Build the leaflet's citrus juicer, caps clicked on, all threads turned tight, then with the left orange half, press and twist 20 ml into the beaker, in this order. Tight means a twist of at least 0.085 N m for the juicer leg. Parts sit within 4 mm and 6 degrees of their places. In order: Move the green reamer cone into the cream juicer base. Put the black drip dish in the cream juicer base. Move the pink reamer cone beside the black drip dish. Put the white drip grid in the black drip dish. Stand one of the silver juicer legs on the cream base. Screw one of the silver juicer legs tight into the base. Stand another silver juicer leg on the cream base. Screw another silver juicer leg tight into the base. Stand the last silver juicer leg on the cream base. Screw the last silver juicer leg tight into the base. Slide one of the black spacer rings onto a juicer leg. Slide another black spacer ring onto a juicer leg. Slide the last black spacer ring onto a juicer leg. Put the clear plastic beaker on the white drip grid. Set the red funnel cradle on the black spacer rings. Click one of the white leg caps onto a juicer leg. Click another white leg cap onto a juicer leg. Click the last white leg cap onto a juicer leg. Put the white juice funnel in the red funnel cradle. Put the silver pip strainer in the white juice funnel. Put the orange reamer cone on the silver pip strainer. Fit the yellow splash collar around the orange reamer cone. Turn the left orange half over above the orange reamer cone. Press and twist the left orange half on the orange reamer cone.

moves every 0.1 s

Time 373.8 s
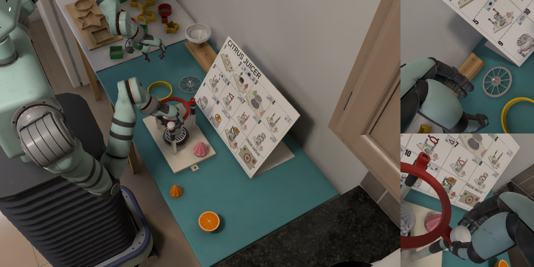C553 R471754444504600502600497498020t513524604i518556605m504555605e423760393 L453752520500600500408500461036t512485604i517436605m503436605e389661550

hold
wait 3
R500499498
hold
hold
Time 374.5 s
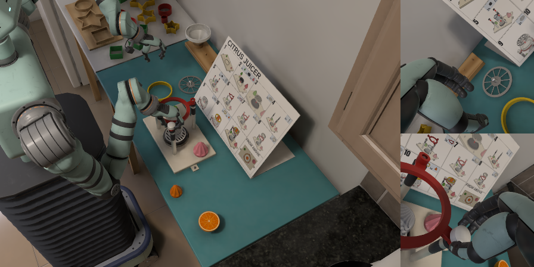C553 R471754443504600502600496498020t513524604i518556605m504555605e423760392 L453752520500600500408500461036t512485604i517436605m503436605e389661550

hold
R499502499t501513497i499491497m500496498
R499505499t502519494i499487496m500493498
R499506499t502519494i499487496
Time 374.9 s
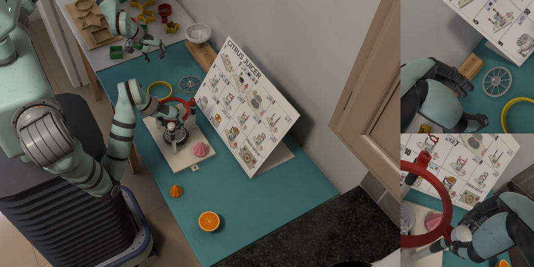C553 R471755443504600502600496498018t513525604i518555605m503555604e424760391 L453752520500600500408500461036t512485604i517436605m503436605e389661550

R499507499t503522492i499485495m500493497
R500504499500500501500t503524491i499483494m501492497
R500499499t503526490i499481493m501491497e502499500
R500497499
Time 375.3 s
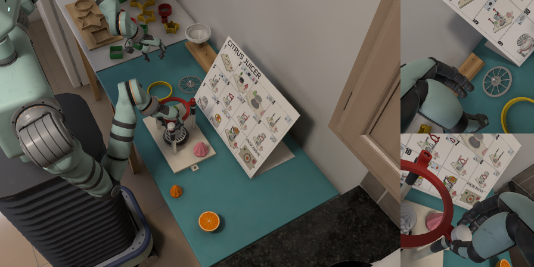C553 R471755444503600502600497498017t513525604i520555605m503555604e424760391 L453752520500600500408500461036t512485604i517436605m503436605e389661550

R500495498
R499495498t503526489i497483493m500491496
hold
R499498499
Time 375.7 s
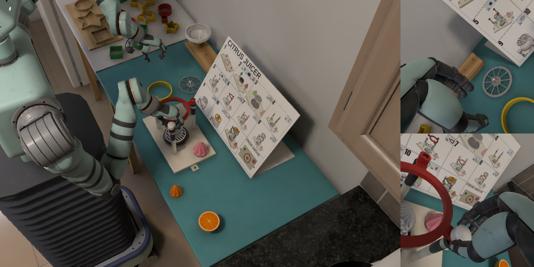C553 R471754444503600502600497498017t513525604i519555605m503554604e423760392 L453752520500600500408500461036t512485604i517436605m503436605e389661550

hold
Rt503524491i498484494m501492497
R499500498t502520493i498486496m501494498
R499502498t501514496i499490497m501495498
Rt500505499i500496499m500498499
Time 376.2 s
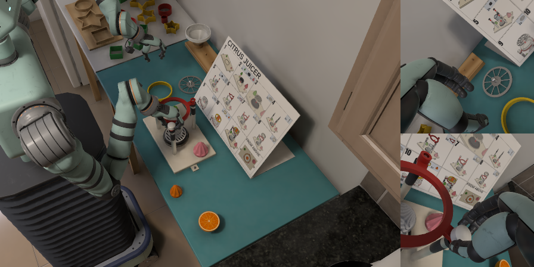C553 R471755444503600502600497498018t513525604i519555605m503555605e424760391 L453752520500600500408500461036t512485604i517436605m503436605e389661550

Rt500499500i501500500m499500500
Ri500501500m499501500
Rt500499500i500501500m500502500
Rt500498500i500502500m500502500
Rt500493500i500505500m500505500
Rt500492499i499508499m500506500
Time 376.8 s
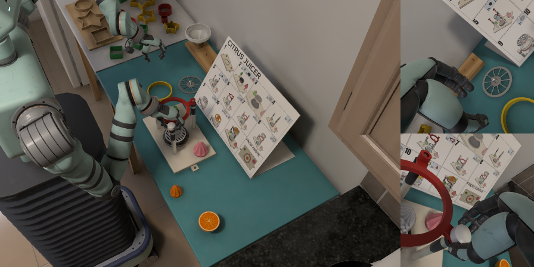C553 R471755443503600502600497498026t513521605i519559605m503558605e424760391 L453752520500600500408500461036t512485604i517436605m503436605e389661550

R500499499t500494500i499505500
Ri499502500m501503500
hold
R499499499
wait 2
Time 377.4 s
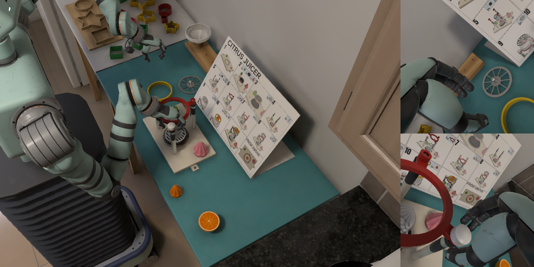C553 R471755443503600502600497498037t513514605i518564605m503564605e424760391 L453752520500600500408500461036t512485604i517436605m503436605e389661550

R501488497500499500500 L492507499500502500500
R504479493500497500500 L482517499500504500500
R511486481500491500500 L473527500500506499500
R519497468499485500500e525499458 L467534500500508499500e485527513
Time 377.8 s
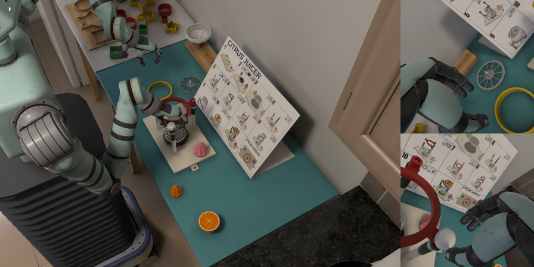C553 R474750439503600502600497505037t513514605i518564605m504564605e425760391 L446760520500600500406500466036t512485604i517436605m503436605e385667553

R523505462499483501500e532494436 L465537499500509500500
R525510460500482501500e528485425 L465538498500508500500
R524514461500482501500e518478422 L464538498500508500500
R523518462500482501500e506475429 L465536500500508500500
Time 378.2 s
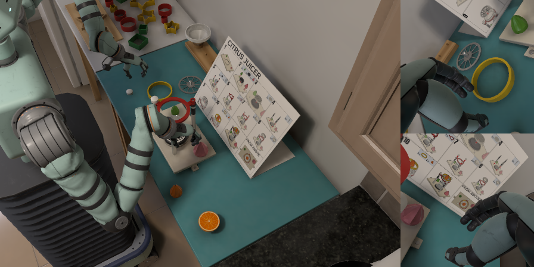C553 R485755423501600501595499531037t513514605i518564605m504564605e436754361 L431777520500600500402500478036t512485604i517436605m503436605e378680558

R523522464500482500500 L473530501500506500500
R522525465500484500500 L481522500500504500500
R518522471500487500500 L491511500
R513517479500491499500 L497503500
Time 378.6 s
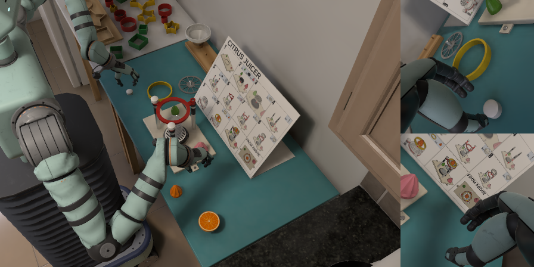C553 R494765409500600500584500554037t513514605i518564605m504564605e433745340 L422787520500600501401500485036t512485604i517436605m503436605e373688560

R506509489500496499500
R502502496500499500500
hold
hold
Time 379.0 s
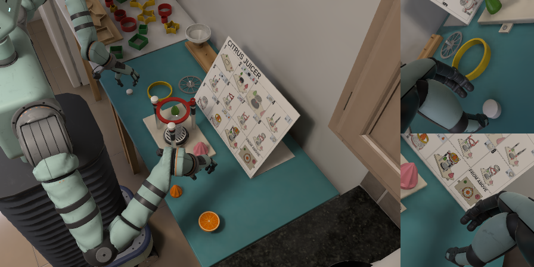C553 R496767406500600500582500557037t513514605i518564605m504564605e432744338 L422787520500600500401500485036t512485604i517436605m503436605e373689560

hold
hold
R498499500 L500498499
R498500501
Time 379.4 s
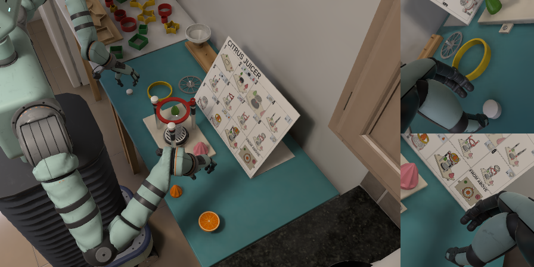C553 R496768406500600500582500557037t513514605i518564605m504564605e432744338 L423787520500600500401500485036t512485604i517436605m503436605e373689559

L500499499
hold
hold
hold
L499506500
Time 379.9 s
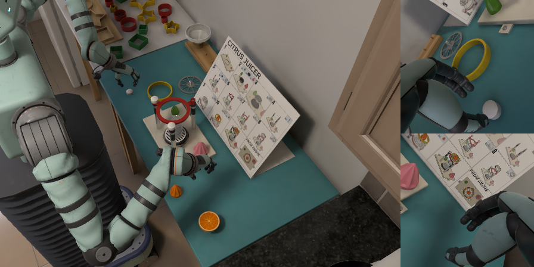C553 R496768406500600500582500557037t513514605i518564605m504564605e432745338 L423787520500600500401500485036t512485604i517436605m503436605e373689559

L499514500
L499516499
L499514499
L499512500e505510497
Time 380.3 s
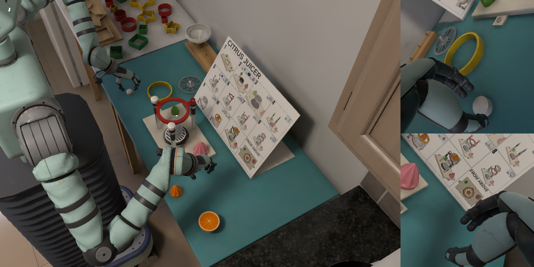C553 R496768406500600500582500557037t513514605i518564605m504564605e432745338 L423794520500600500401500485036t512485604i517436605m503436605e374695559

L499511499
L499506499
hold
hold
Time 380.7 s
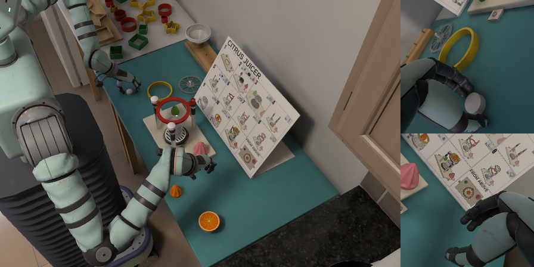C553 R496768406500600500582500557037t513514605i518564605m504564605e432745338 L423797520500600500401500485036t512485604i517437605m503436605e375697558

Lt500497500i500503500m501502500
Lt500492500i500508500m500507500
Lt500488500i500512500m500511500
Lt500495500i500506500m500506501
Lt501496499i500503499m501500500
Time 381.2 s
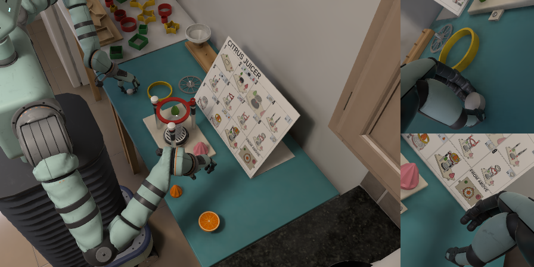C553 R496768406500600500582500557037t513514605i518564605m504564605e432745338 L423797520500600500401500485022t512478605i518443606m503444605e375697558

Lt501492498i500505498m500499499
L499498500t501489497i500507498m500501499
L499490500m500502499
L501479498499502500500t501494499i500506499
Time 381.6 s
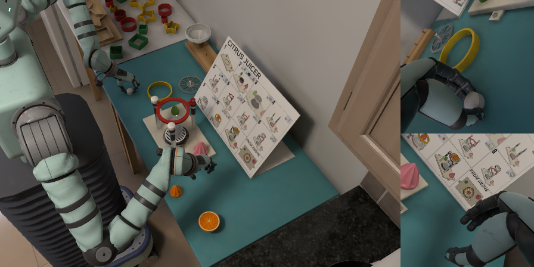C553 R496768406500600500582500557037t513514605i518564605m504564605e432745338 L423796520500600500401500485020t512476604i518443605m503443605e375696558

L510469492500507500500e507473501
L520463485500512500500t501493498i499507498m500503499e517467497
L525461481500515500500i499506499m500502500e521463494
L527460480500516500500t501491498i499506498e523461490
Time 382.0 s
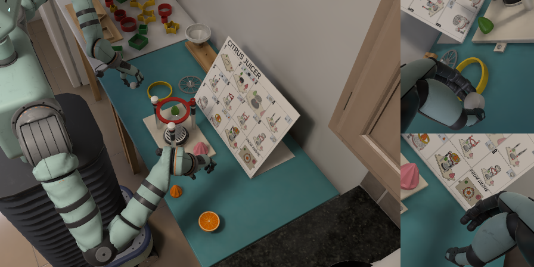C553 R495768406500600500582500557037t513514605i518564605m504564605e432745338 L430781515500600500400500501020t512477604i518444605m503444604e380682557

L527459480500517500500t501493499i500505499e524458486
L527459479500517500500
L527462479500517500500t501492498i500506498m500502499
L528465479500518500500t501493498
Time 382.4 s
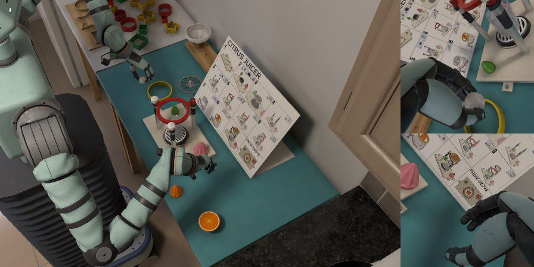C553 R496768406500600500582500557037t513514605i518564605m504564605e432745338 L443764506500600500404500527020t512477604i518444605m503444605e390664550

L528469479500518500500
L528473479499517500500i499505499
L528478479499517500500m500501500
R499498500 L528482479500518500500
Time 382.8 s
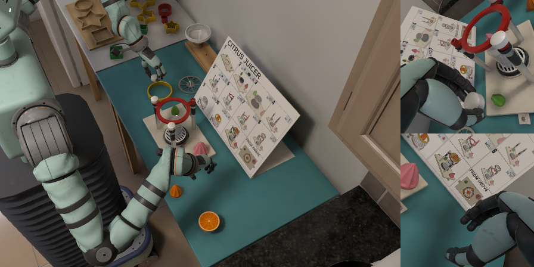C553 R496768406500600500582500557037t513514605i518564605m504564605e432745338 L455753496500600500414500551020t512477604i517444605m503444605e400652538

L528485479500518500500
L528488479500517500500t502491498i500507498m500502499
L528491479500517500500t502490497i500508498m500503499
L527494479500518499500t502489497
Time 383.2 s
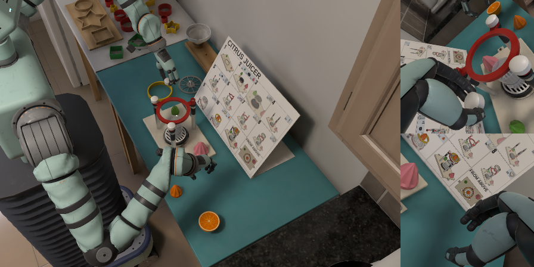C553 R496768406500600500582500557037t513514605i518564605m504564605e432745338 L468748487499600500431499573020t513476604i518444605m503444605e410650525

L527496479499518499500t501489497i500508498
L528498479499518500500
L528500479500518500500
L527502480500517499500
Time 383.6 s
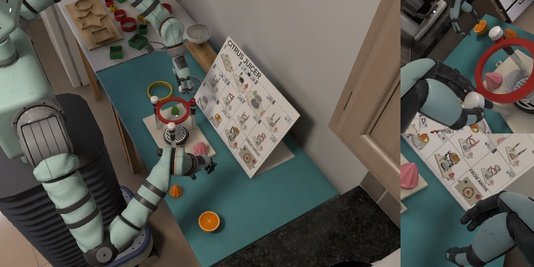C553 R496768406500600500582500557037t513514605i518564605m504564605e432745338 L481747477499600500454499589020t513476604i518444605m503444605e419657514

L521506483500513499500
L514508489500509499500
L506505495
L500501499499501499500
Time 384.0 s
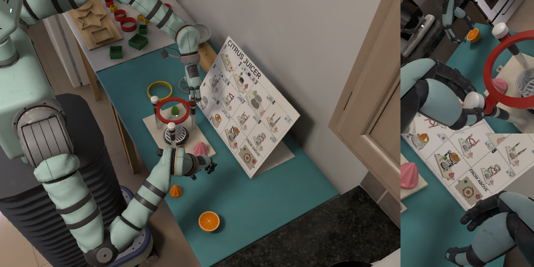C553 R496768406500600500582500557037t513514605i518564605m504564605e432745338 L489750472499600500468499595020t513476604i518444605m503444605e424666507

hold
hold
hold
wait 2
L498498501
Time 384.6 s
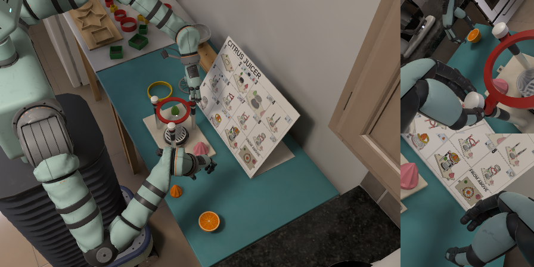C553 R496768406500600501582500557037t513514605i518564605m504564605e432745338 L489751472500600500468500595020t513476604i518444605m503444605e424667508

hold
hold
hold
L499499499505500500500
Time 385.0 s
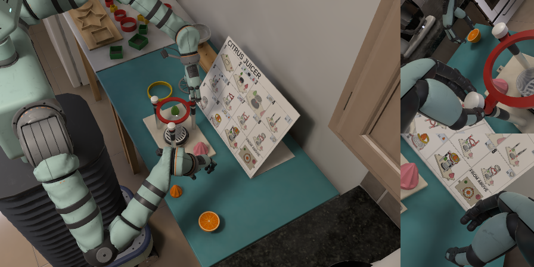C553 R496768406500600500582500557037t513514605i518564605m504564605e432745338 L489751472500600501468499595020t513476604i518444605m503444605e424667508

L499500498509500501500e504497487
L499500498510500502500e502498488
L499500497511500501500
L499500498511500501500e502498487
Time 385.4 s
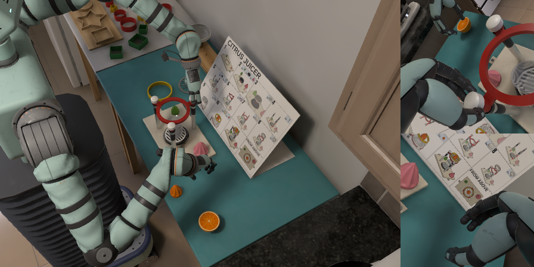C553 R496768406500600501582500557037t513514605i518564605m504564605e432745338 L489751471498599517469484594020t513476604i518444605m503444605e426665502

L499499498509500501500
L498501499505500501500
L498503500e501506500
L498502502e500506505
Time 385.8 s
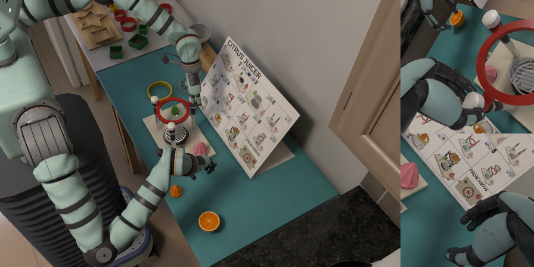C553 R496768406500600501582500557037t513514605i518564605m504564605e432745338 L489753471496597523469477592020t513476604i518444605m503444605e426665499

L497501504499500499500e500504508
L497499503496500498500e498505514
L498498503492500497500
L498499503490500497500
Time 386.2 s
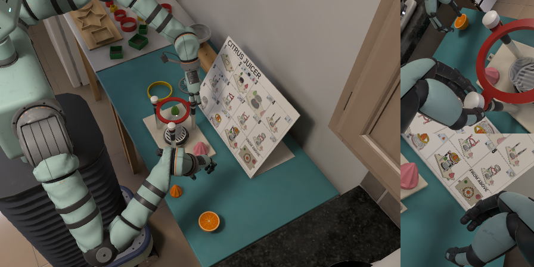C553 R496768406500600501582500557037t513514605i518564605m504564605e432745338 L489753472500599515468486594020t513476604i518444605m503444605e425667505

L498499503489500496500
L498499503490500496500
L498499502491500497500
L498500501494500498500t501491498m501503499
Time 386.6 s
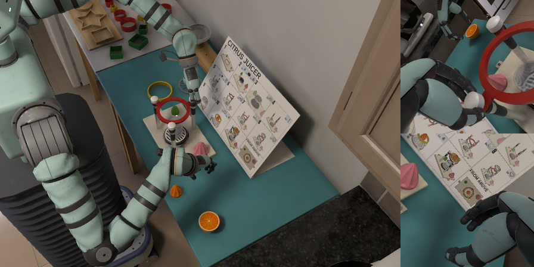C553 R496768406500600500582500557037t513514605i518564605m504564605e432745338 L488753472504600501468500595020t513476604i518444605m503444605e423671514

L498500500
hold
Li499507498
hold
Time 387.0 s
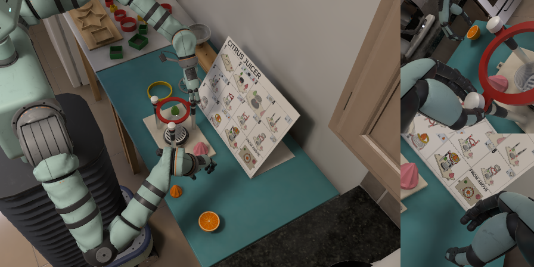C553 R496768406500600501582500557037t513514605i518564605m504564605e431745338 L488754472505600500468501595020t513477604i518444605m504444605e423672515

hold
hold
hold
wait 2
L498502500t502484495i499511497m500505498
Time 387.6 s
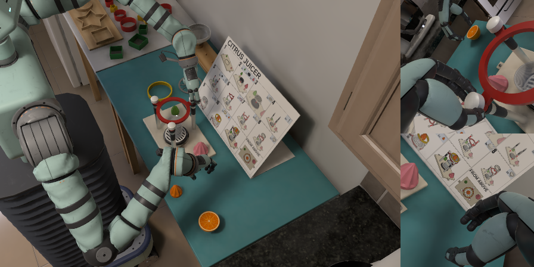C553 R496768406500600501582500557037t513514605i518564605m504564605e432745338 L488754472505600500468501595020t513477604i518444605m504444604e423672515

L498505501t503476492i499516495m500507498
L498506501t503476491
L498507501t503475490i499517494m500508497
L498504501t503473489i499519493m501509497
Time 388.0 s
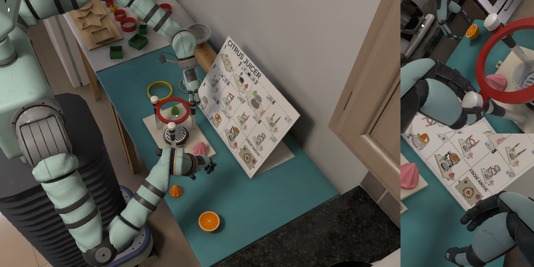C553 R495768406500600501582500557037t513514605i518564605m504564605e432745338 L488755472505600500468501595018t513475604i518445605m503445604e423673515

L498499500m501509497
L499497500
L499495500
L498495501
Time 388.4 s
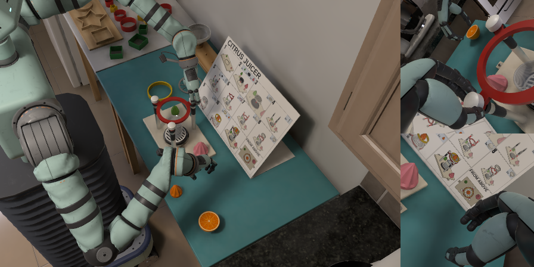C553 R496768406500600500582500557037t513514605i518564605m504564605e432745338 L488754472505600500468501595018t513475604i518445605m504445605e423672515

hold
L498497500
hold
hold
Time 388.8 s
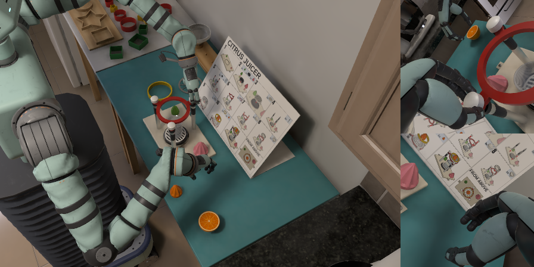C553 R496768406500600500582500557037t513514605i518564605m504564605e432745338 L488754472505600500468501595018t513475604i518445605m504445605e423672515

hold
hold
hold
L498500501t503477491i499516495m500507497
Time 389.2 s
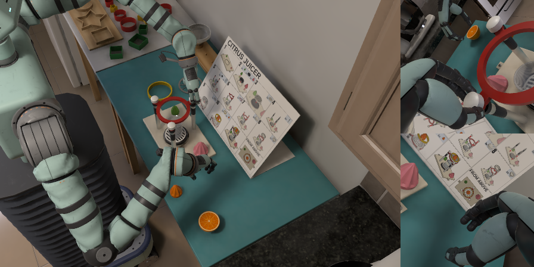C553 R496768406500600501582500557037t513514605i518564605m504564605e432745338 L488754472505600500468501595018t513475604i518445605m504445605e423672515

L498502501t502484495i499511497m500505498
Lt501494498i500504499m500502499
Lt500501500i501500500m501500500
Lt500501500i500499500m500499500
Lt500501500i500498500m500498500
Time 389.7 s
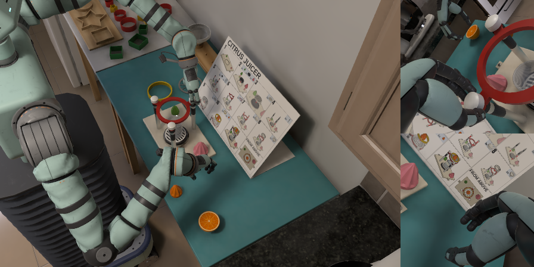C553 R496768406500600501582500557037t513514605i518564605m504564605e432745338 L488755472505600500468501595022t512478604i518443606m503443605e423673515

L498499501t500501500i500498500m500497500
Lt500506500i500495500m500494500
Lt500508500i500494500m500493500
Lt500506500i500496500m500496500
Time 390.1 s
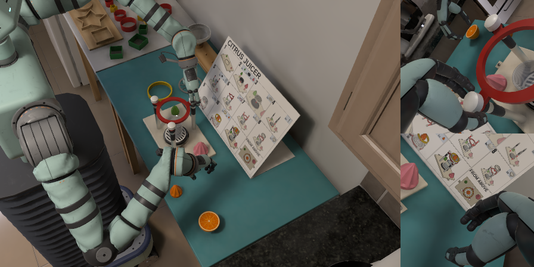C553 R496768406500600500582500557037t513514605i518564605m504564605e432745338 L488755472505600500468501595034t512483604i518437606m503437605e423673515

hold
hold
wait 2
L498493500
L498487500
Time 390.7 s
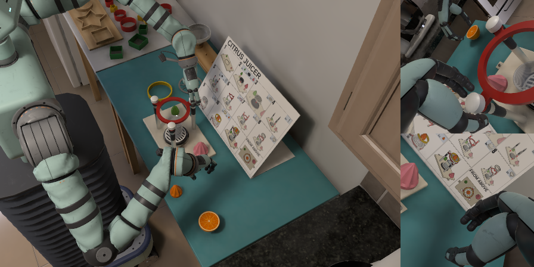C553 R496768406500600500582500557037t513514605i518564605m504564605e432745338 L488753472505600500468501595036t512485604i518437606m503436605e422672515

L498486500
L498487500
hold
hold
